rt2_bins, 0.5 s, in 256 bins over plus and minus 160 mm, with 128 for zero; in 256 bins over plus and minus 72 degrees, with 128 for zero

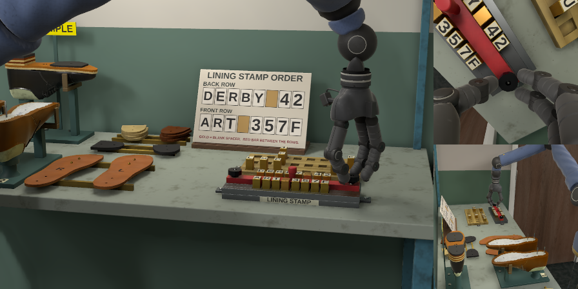R 348 -952 863, 0 0 -100, 67 -74 0, 26, tips 0 -23 176, 15 26 178, -15 25 178. Base. Camera -1084 -784 1294, 96 7 -25, 7 -100 -1

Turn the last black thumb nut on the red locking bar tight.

0 128 126 129 128 128 214 213 128 126 128 128 127 128 128 128 128 128 128 128
